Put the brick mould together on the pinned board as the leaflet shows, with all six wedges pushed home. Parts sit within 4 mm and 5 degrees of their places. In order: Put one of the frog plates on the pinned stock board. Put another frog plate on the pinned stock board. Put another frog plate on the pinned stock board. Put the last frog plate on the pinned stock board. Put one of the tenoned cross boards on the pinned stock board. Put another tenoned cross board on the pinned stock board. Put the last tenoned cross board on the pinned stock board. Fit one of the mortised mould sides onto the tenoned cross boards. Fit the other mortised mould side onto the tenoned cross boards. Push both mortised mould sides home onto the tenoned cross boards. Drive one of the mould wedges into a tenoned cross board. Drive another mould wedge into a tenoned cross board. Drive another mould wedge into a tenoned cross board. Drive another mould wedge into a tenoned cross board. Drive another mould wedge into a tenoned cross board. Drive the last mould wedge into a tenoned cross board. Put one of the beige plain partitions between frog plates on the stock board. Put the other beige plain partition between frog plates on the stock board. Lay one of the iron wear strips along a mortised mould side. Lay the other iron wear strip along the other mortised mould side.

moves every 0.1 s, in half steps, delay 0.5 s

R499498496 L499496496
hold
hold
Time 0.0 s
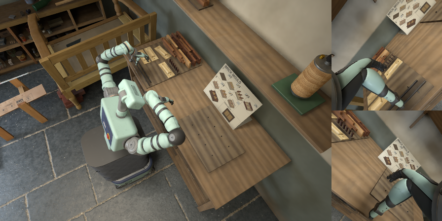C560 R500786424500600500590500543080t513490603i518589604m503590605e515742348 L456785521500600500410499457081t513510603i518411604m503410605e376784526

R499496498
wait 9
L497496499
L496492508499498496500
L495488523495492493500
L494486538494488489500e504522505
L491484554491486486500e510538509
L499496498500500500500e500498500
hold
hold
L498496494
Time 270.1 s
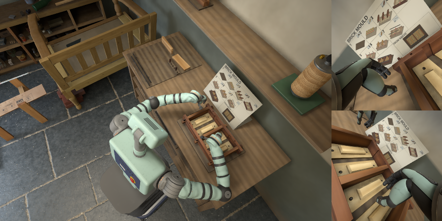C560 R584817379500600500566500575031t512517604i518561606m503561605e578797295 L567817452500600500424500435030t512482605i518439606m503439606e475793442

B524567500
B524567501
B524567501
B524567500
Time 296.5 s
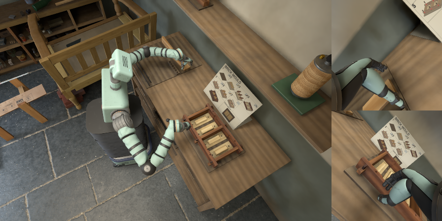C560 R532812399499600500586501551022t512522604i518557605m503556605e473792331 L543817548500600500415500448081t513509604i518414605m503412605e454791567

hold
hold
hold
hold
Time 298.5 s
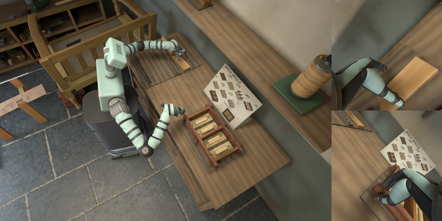C560 R525812421499600500584501554022t512522604i518557605m503556605e471792347 L537830578499600500417500444081t513509604i518414605m503412605e445796578

hold
L497514499
L499532498499502498500
L499534498
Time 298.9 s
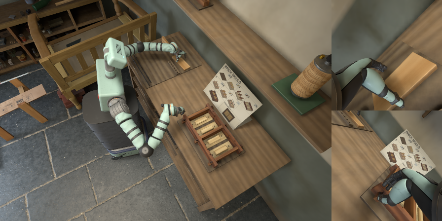C560 R525812421499600500584501554022t512522604i518557605m503556605e471792347 L537834578500600500417500444081t513509604i518414605m503412605e444798578

L497526499
L497514499
hold
hold
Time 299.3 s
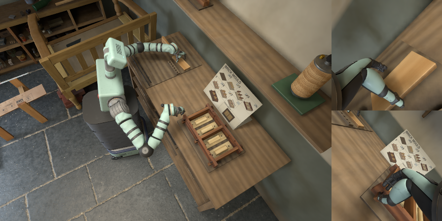C560 R525812421499600500584501554022t512522604i518557605m503556605e471792347 L537838578500600500417500445081t513509604i518414605m503412605e444799578

L496496501
Lt500495501i500501500m500502500
Lt500492501i500503500m500504500
Li500503500m500504500
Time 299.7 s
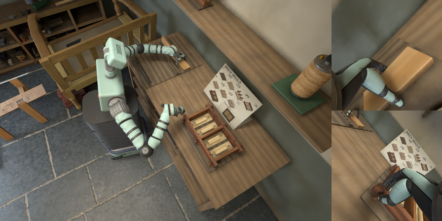C560 R525812421499600500584501554022t512522604i518557605m503556605e471792347 L537842577500600500417500445081t513509604i518414605m503412605e443801577

Lt500495500i500498499m500505500
Lt500501500i500494498m500505500
Lm500505500
Lm500505500
Lm500505500
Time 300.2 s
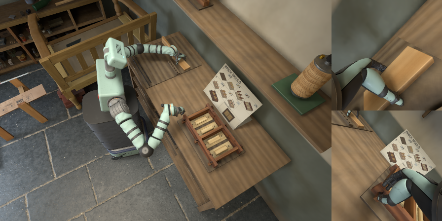C560 R525812421499600500584501554022t512522604i518557605m503556605e471792347 L537842578500600500417500445075t513504605i518418606m503414605e443801577

Lm500505500
Lt500499500i500497499m500500499
Lt500492501i500501500m500501500
Lt500485502i500505501m500503500
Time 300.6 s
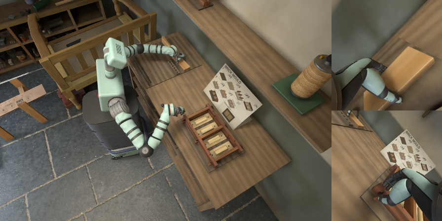C560 R525812421499600500584501554022t512522604i518557605m503556605e471792347 L537842578501600500417500445073t513504605i518417606m503420605e443801577

Lt500482501i500507501m500505500
Lt500485501m500507500
Li500505501
hold
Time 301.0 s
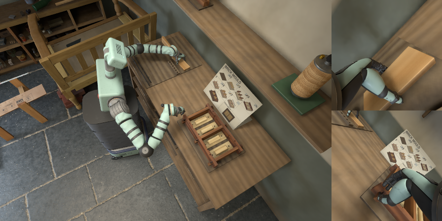C560 R525812421499600500584501554022t512522604i518557605m503556605e471792347 L537842578500600500417500445071t513503605i517417606m503422605e443801577

hold
Lt500485501
hold
L498498501
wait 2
L498470501
L498442501
L497430499
L496426499
L496426499
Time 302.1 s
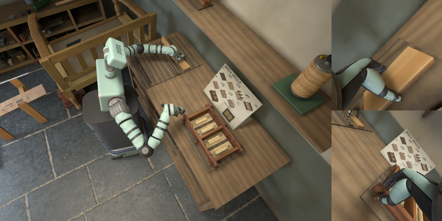C560 R525812421499600500584501554022t512522604i518557605m503556605e471792347 L537842578501600500417500445066t513501605i517420607m503423605e443801577

L497430499
L498436501
L498448501
L498468501
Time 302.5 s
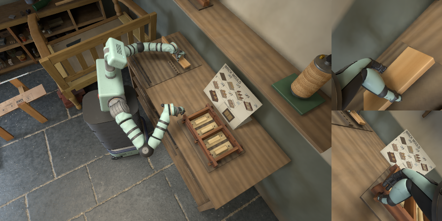C560 R525812421499600500584501554022t512522604i518557605m503556605e471792347 L537831578501600500417500445066t513500605i517420607m503422605e444796579

hold
hold
L497496499
hold
